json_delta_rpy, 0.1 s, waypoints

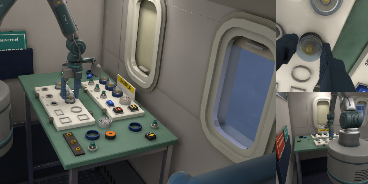R 465 -8 52, 0 0 -100, 100 5 0, 45. Base. Camera -18 -1403 755, 47 78 -41, 88 -47 9

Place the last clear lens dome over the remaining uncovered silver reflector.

{"arm": {"position": {"x": -0.2, "y": 0.0, "z": -0.2}, "rotation": {"roll": 0.1, "pitch": 0.0, "yaw": 0.5}, "grip": 0.59}, "base": {"forward": 0.2, "left": 0.2, "turn_left": 0.0}}
